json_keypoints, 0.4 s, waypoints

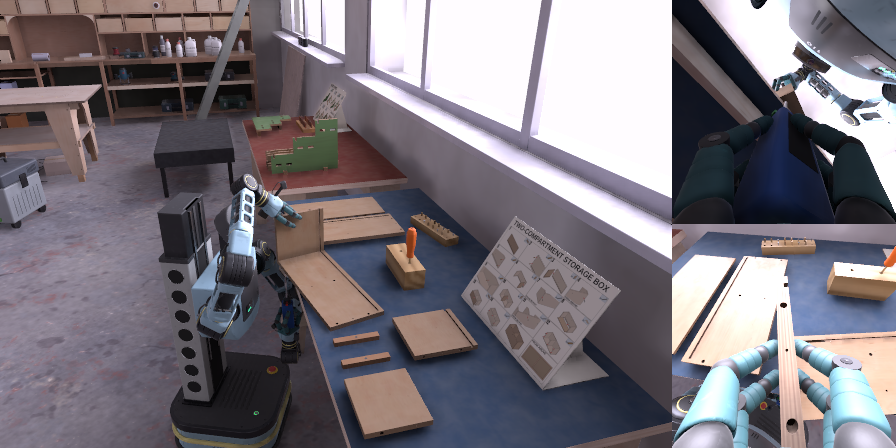R 283 50 1011, 64 39 -67, 53 -85 1, 7, tips 19 -10 129, 19 14 131, -19 15 131, -19 -9 130. L 248 30 638, 2 0 100, -49 -87 1, 15, tips 22 13 127, 19 -18 130, -19 -16 129, -19 16 130. Base. Camera 653 -1471 1735, -13 89 -43, 99 14 -1
{"right": {"points": [206.4, 3.5, 1090.9, 275.6, 61.6, 1010.7, 289.8, 38.6, 1010.9], "thumb": [18.9, -9.5, 129.2], "index": [18.6, 13.7, 130.6], "middle": [-18.6, 14.7, 130.8], "ring": [-18.6, -8.6, 129.5]}, "left": {"points": [245.7, 30.7, 517.9, 239.2, 15.3, 638.0, 256.5, 45.6, 637.7], "thumb": [22.1, 13.2, 127.4], "index": [18.6, -18.0, 129.6], "middle": [-18.6, -15.6, 129.3], "ring": [-18.6, 15.9, 129.7]}, "base": [0.0, 0.0, 0.000]}

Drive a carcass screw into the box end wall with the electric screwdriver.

{"right": {"points": [230.4, 22.8, 1091.5, 305.8, 72.9, 1012.0, 314.9, 55.1, 1012.1], "thumb": [19.1, 30.3, 95.6], "index": [18.6, -38.5, 70.5], "middle": [-18.6, -37.7, 69.8], "ring": [-18.6, 39.0, 71.0]}, "left": {"points": [244.9, 30.3, 519.2, 241.9, 21.0, 639.2, 252.1, 38.9, 639.1], "thumb": [18.4, -22.4, 100.4], "index": [18.6, 33.7, 76.5], "middle": [-18.6, 34.1, 76.4], "ring": [-18.6, -35.2, 75.6]}, "base": [0.1, -0.1, 0.000]}
